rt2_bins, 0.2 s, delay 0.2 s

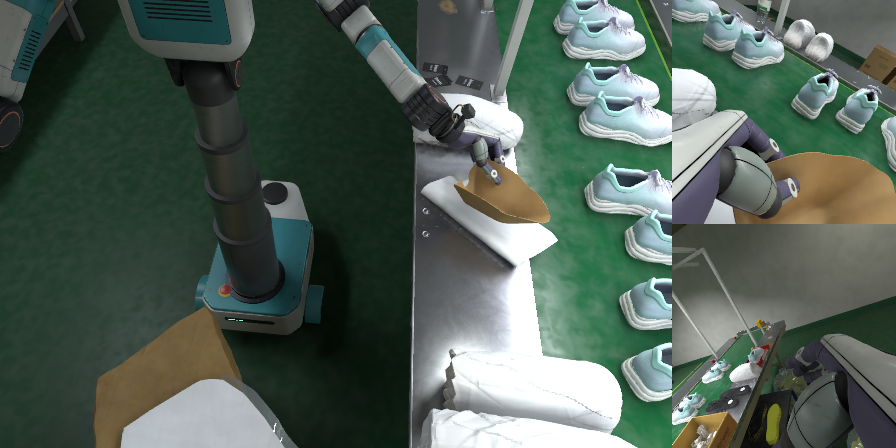R 597 -98 490, 18 87 -46, 98 -18 4, 93, tips 15 -10 122, 21 103 119, 4 105 123, -13 105 119, -28 101 98. L 91 618 100, 65 48 -59, 70 -67 23, 0, tips 15 -42 122, 20 -56 121, 4 -52 124, -12 -49 120, -28 -51 106. Camera 861 354 919, -60 -6 -80, -10 99 0

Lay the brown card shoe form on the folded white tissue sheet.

0 128 128 128 128 128 128 0 128 128 128 128 128 128 128 128 128 128 128 128 128 128 128 127 128 121 128 128 128 254 128 128 128 128 128 128 128 128 128 128 128 128 128 128 128
